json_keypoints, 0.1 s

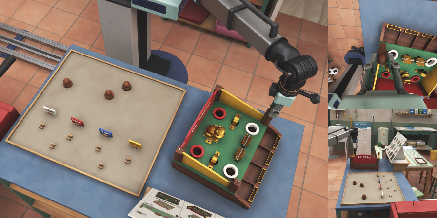R 645 -514 174, 0 0 -100, 10 -99 0, 25. Base. Camera 468 -1203 1147, -16 48 -86, 93 37 4
{"arm": {"points": [644.8, -513.7, 293.6, 643.0, -491.5, 173.5, 647.7, -536.8, 173.7]}, "base": [0.0, 0.0, 0.000]}

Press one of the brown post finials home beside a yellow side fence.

{"arm": {"points": [645.4, -514.0, 293.6, 643.6, -496.8, 173.6, 647.2, -531.6, 173.6]}, "base": [-0.1, 0.0, 0.000]}
